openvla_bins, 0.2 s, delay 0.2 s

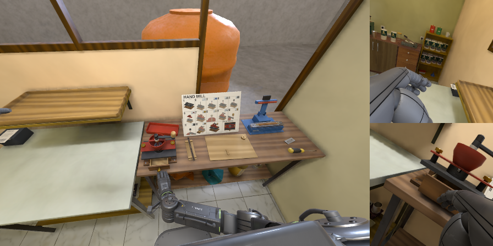R -138 345 676, -29 50 82, -17 -87 47, 81, tips 12 -26 94, 17 104 95, 3 104 96, -11 105 93, -24 101 75. L -467 -13 273, -37 -15 92, 90 -32 31, 81, tips 13 10 103, 18 -89 104, 3 -89 105, -11 -90 102, -24 -88 86. Base. Head -9 46. Camera 739, 0 -70 -72

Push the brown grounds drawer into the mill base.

127 124 132 128 128 128 255 128 128 128 128 128 128 128 128 128 128 128 128 128 128 128 128 128 128 128 128 128 255 128 128 128 128 128 128 128 128 128 128 128 128 128 128 128 128 128 128 128 128
